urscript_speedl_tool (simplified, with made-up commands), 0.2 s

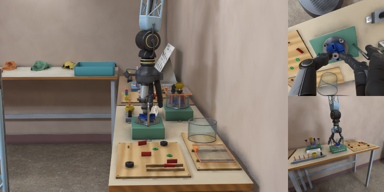R 16 383 1637, 0 100 -1, 30 1 96, 16, tips 0 -22 176, 30 97 175, 0 17 178, -30 97 175. Camera 484, 0 20 98, 100 0 0

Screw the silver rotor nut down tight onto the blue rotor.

speedl(in_tool([-0.002, 0.001, 0.001, 0.01, 0.00, 2.08]), a=5)
rq_move(253)
set_thumb([0.000, 0.000, 0.000])
set_index([0.000, 0.000, 0.000])
set_middle([0.000, 0.005, 0.005])
set_ring([0.000, -0.006, 0.002])
